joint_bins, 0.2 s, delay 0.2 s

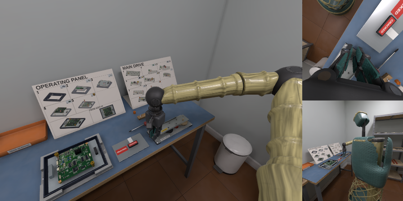R joints 109 56 68 128 94 79 -52, 573 -206 54, 0 0 -100, 85 52 0, 13. Torso joints 590. Base. Head -20 35. Camera 133 -30 605, 77 -27 -58, -33 -94 0

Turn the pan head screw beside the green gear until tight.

127 131 130 130 127 129 49 29 129 128 128 128 128 128
